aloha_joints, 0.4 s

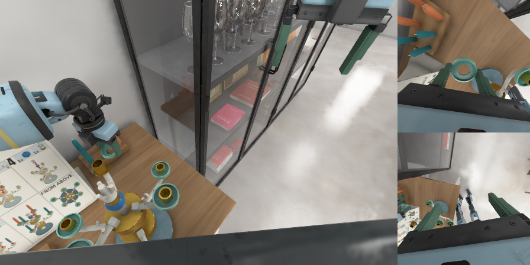R joints 138 46 -96 100 -64 104 -105, 430 -240 502, 0 -1 -100, -33 -94 1, 110. L joints 93 46 -89 97 -99 84 26, 489 251 198, 0 0 -100, -44 -90 0, 57. Torso joints 488. Base. Camera 130 -6 668, 65 -5 -75, -8 -100 0
[1.629, 0.809, -1.546, 1.701, -1.721, 1.469, 0.445, 0.52, 2.407, 0.797, -1.678, 1.743, -1.117, 1.811, -1.828, 1.00, 0.488, 0.000, 0.000, 0.000]

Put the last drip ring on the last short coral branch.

[1.804, 0.879, -1.456, 1.946, -1.542, 1.666, 0.694, 0.46, 2.411, 0.797, -1.676, 1.744, -1.116, 1.813, -1.826, 1.00, 0.487, 0.000, 0.000, 0.000]
